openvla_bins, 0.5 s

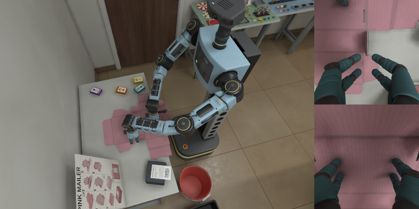R -24 120 1338, 1 53 85, 23 83 -51, 104, tips 19 -60 131, 19 60 131, -19 60 131, -19 -61 131. L -147 211 1204, 1 52 85, 23 83 -51, 21, tips 19 18 131, 19 -19 131, -19 -19 131, -19 20 131. Base. Camera 2016, -1 -53 -85

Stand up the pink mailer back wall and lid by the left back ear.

128 128 128 128 128 128 240 128 128 128 128 128 128 128 128 128 128 128 128 128 137 144 128 128 128 23 128 126 127 128 132 127 128 132 127 128 124 127 128 128 128
